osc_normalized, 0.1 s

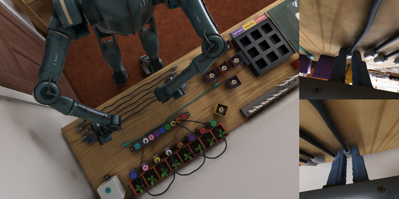R 521 -369 16, 16 -75 -64, 98 20 0, 11. L 404 189 16, -16 74 -66, -98 -21 0, 11. Base. Camera 563 -92 1040, -13 7 -99, 34 94 2

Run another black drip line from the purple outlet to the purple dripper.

[0.005, 0.030, 0.087, 0.075, 0.012, -0.031, 1.00, 0.017, -0.014, 0.082, -0.068, -0.012, 0.038, 1.00, 0.000, 0.000, 0.000]
